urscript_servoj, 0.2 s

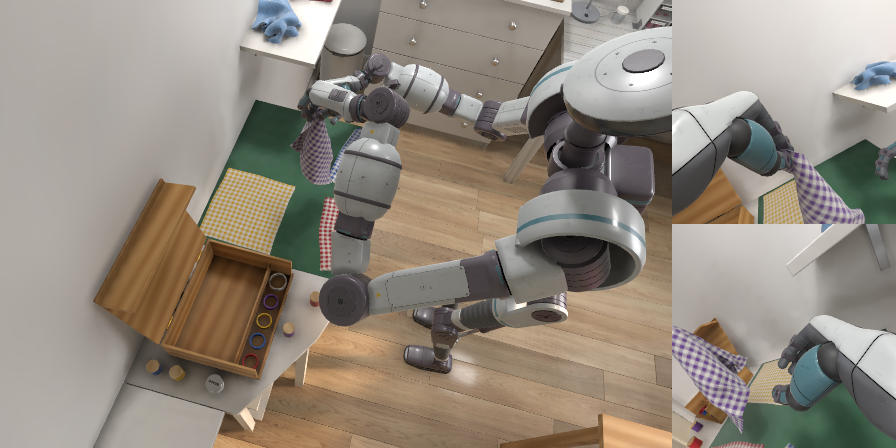R joints 25 34 1 94 101 -59 6, 676 -271 182, -4 93 -35, 99 8 10, 29, tips 21 33 153, 30 83 155, 6 83 154. L joints 73 20 -55 124 13 -97 64, 668 -85 394, 39 -16 -91, -92 4 -40, 0, tips 20 -46 154, 30 -61 154, 5 -61 154. Torso joints 521. Base. Camera 440 741 1328, 7 -49 -87, -95 -29 9
servoj([0.4431, 0.5986, 0.0227, 1.6376, 1.7594, -1.0233, 0.1072]) # right
rq_move(192) # right
set_thumb([0.021, 0.033, 0.153]) # right
set_index([0.030, 0.083, 0.155]) # right
set_middle([0.006, 0.083, 0.154]) # right
servoj([1.2801, 0.3561, -0.9666, 2.1626, 0.2222, -1.6887, 1.1223]) # left
rq_move(255) # left
set_thumb([0.020, -0.046, 0.154]) # left
set_index([0.030, -0.061, 0.154]) # left
set_middle([0.005, -0.061, 0.154]) # left
set_torso([0.521])
set_base([0.000, 0.000, 0.0000])

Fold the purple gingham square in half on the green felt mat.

set_thumb([0.022, 0.033, 0.153]) # right
set_index([0.030, 0.084, 0.155]) # right
servoj([1.2730, 0.3903, -0.9473, 2.1700, 0.2866, -1.6062, 1.0728]) # left
set_thumb([0.022, -0.059, 0.150]) # left
set_index([0.029, -0.054, 0.152]) # left
set_middle([0.006, -0.058, 0.153]) # left
